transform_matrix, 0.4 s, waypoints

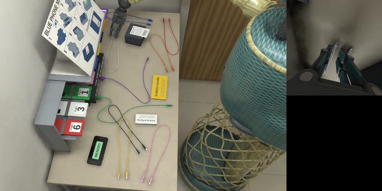R 958 -219 33, 20 41 -89, -87 -33 -35, 22. Base. Camera 181 882 1396, 24 -47 -85, -89 -45 0
matrix: 0.441 -0.874 0.203 0.958 -0.849 -0.333 0.410 -0.219 -0.290 -0.353 -0.889 0.033; gripper: 0.022
base: 0.000 0.000 0.000

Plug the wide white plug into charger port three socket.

matrix: 0.441 -0.874 0.204 0.960 -0.849 -0.333 0.409 -0.218 -0.290 -0.354 -0.889 0.028
